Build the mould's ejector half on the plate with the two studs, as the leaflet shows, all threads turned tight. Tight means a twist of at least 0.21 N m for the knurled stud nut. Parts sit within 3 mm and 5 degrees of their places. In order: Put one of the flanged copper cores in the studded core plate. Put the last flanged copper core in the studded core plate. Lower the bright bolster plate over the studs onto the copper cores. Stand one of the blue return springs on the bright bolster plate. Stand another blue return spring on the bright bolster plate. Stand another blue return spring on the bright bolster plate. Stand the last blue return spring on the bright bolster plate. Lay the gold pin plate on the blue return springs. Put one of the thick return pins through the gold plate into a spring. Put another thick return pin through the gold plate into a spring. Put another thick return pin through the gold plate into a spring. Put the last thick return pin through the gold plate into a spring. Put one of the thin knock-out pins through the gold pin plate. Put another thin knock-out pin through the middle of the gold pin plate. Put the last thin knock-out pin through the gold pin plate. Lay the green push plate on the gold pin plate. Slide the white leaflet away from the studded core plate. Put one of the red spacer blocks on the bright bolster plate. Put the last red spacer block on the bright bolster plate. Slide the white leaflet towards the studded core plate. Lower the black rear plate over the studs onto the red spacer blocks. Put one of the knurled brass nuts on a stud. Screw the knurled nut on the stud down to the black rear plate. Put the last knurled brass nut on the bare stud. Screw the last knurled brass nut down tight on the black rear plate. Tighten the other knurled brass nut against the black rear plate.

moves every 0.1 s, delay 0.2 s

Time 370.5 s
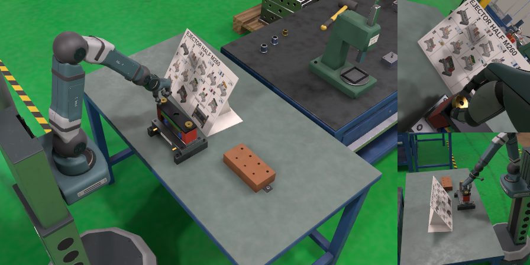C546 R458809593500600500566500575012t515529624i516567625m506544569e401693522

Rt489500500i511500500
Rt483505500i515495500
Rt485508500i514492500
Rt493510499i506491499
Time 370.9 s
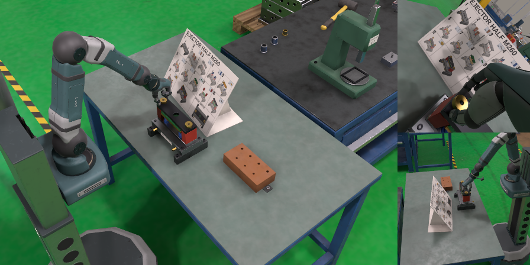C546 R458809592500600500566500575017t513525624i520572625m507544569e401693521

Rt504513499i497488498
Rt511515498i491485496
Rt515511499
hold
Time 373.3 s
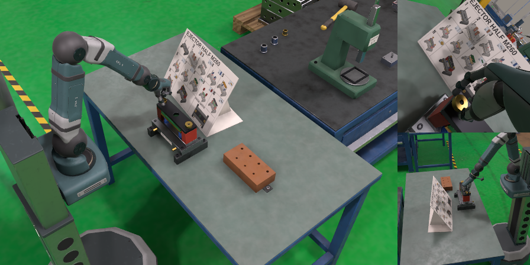C546 R458809592500600500566500575002t500535624i530559624m507544569e401693521

Rt516511497i494490496
Rt516512496i493490495
Rt517513496i493490495
Rt518514495i493489495
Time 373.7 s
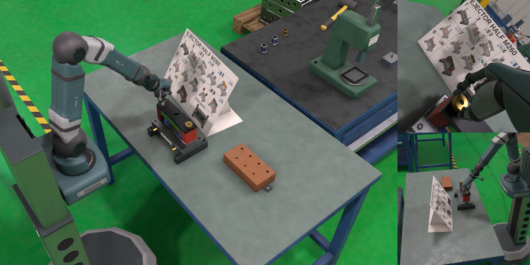C546 R458809592500600500566500575003t501534624i528560624m507544569e401693521

Rt519515495i494489495
Rt518517495i495488496
hold
Rt506498500i495505501
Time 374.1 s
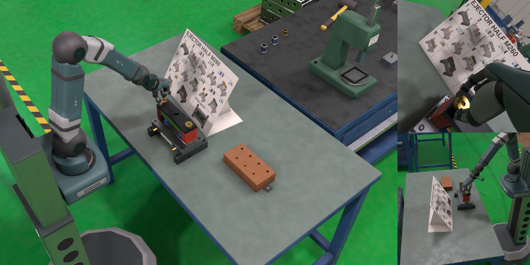C546 R457809593500600500565500576008t509531624i521563624m507544569e401693522

Rt506495500i496508500
Rt504495500
Rt496497500i504503500
Rt488501500i512499500
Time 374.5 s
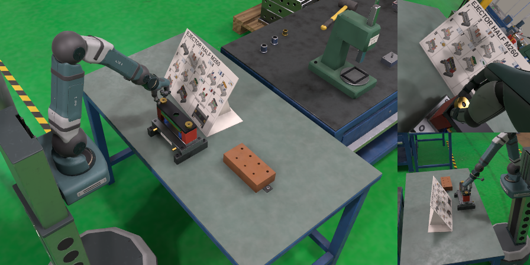C546 R457809593500600500565500576014t516528624i516568625m507544569e401693522

Rt483506500i516494500
Rt486508500i513493500
Rt495510499i504491499
Rt506514499i496487498
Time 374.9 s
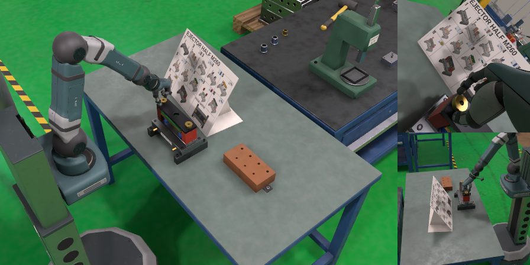C546 R458809592500600500566500575015t505527624i527569625m507544569e401693521

Rt512516498i491484496
Rt514511499i493489497
Rt514510498i494490496
Rt515511497i494490495
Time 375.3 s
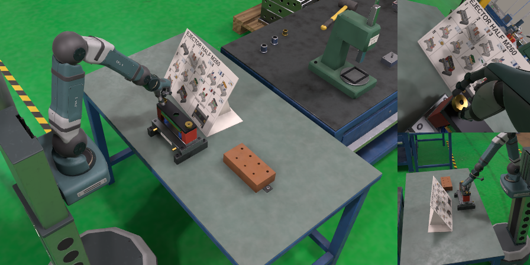C546 R458809592500600500566500575001t501535624i530559624m507544569e401693521

Rt515512497i493490495
Rt516512496i493490495
Rt517513495i493489495
Rt519514495i494489495
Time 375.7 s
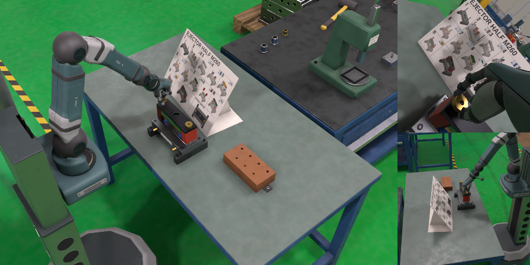C546 R458809592500600500566500575003t501534623i526561624m507544569e401693522

Rt520515496i495488496
Rt520516496i496488496
Rt516515496
Rt516507499i498495498
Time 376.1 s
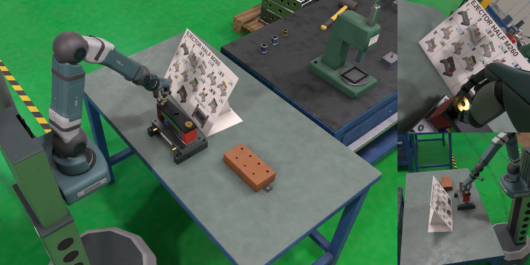C546 R457809593500600500565500576007t501532622i520563624m507544569e401693522

Rt516498501i497505500
Rt516495501i497508500
hold
Rt502497500i500503500
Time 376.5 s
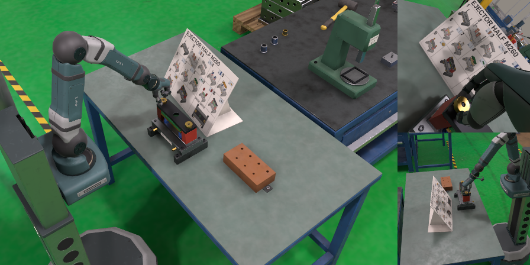C546 R457809593500600500565500576012t509528624i517566624m507544569e401693522

Rt499499500
Ri501500500
Rt500499500i500499500
Rt499498501i500498501m500499504
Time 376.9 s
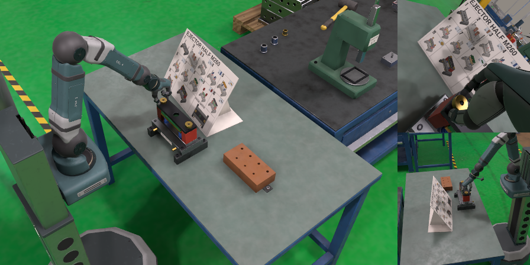C546 R458809592500600500566500575018t517525624i515572625m507544569e401693521

Rm500499505
R500499500t499497501i500502501
R500491500
R500479500
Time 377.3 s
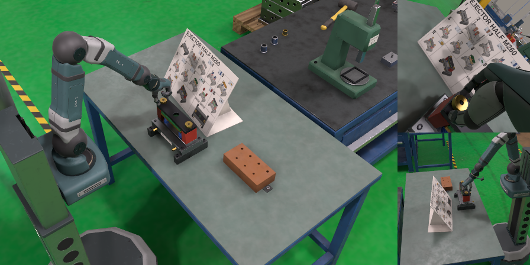C546 R458809592500600500566500575019t516523624i515571625m507543573e401693521

R500471497
R499468493500501500500t500497500i500502500
R498470485500502500500t500488500i500511500
R496471478500503500500
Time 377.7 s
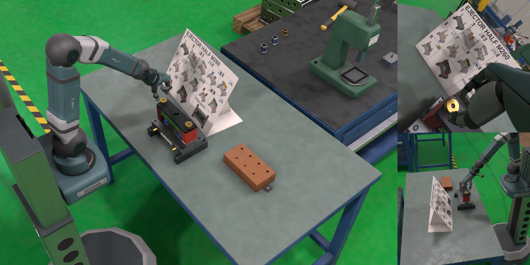C546 R458800592500600500566500575022t515522625i515573626m507543574e398692517

R495472472500504500500
R495472471500504500500
R495477476500504500500
R497483482
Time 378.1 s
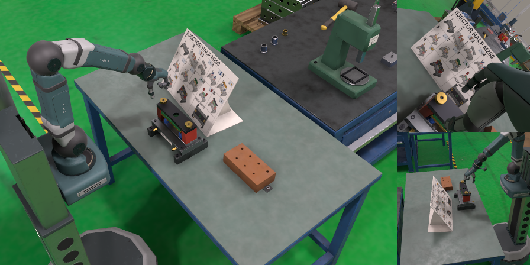C546 R456788582500600500570499572038t515510625i515583626m507543574e388690506

R499491490
R500497496
hold
hold
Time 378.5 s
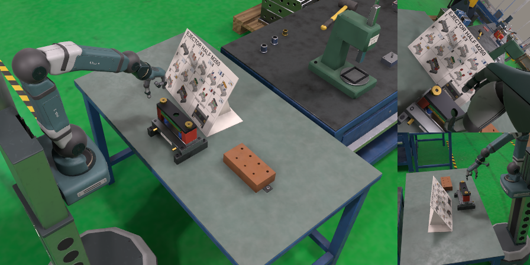C546 R455782576501600500572499570039t515510625i515584626m507543574e380691498

hold
hold
hold
hold
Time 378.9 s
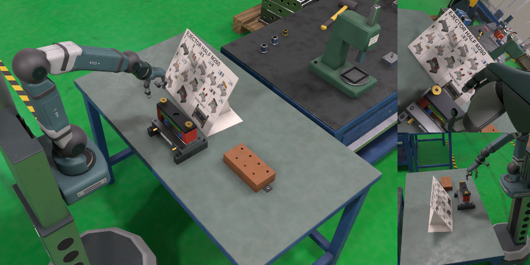C546 R455782576501600500572499570039t515510625i515584626m507543574e380691498

hold
hold
hold
hold
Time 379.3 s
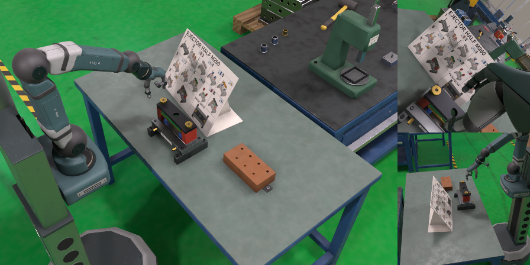C546 R455782576501600500572499570039t515510625i515584626m507543574e380691498

done
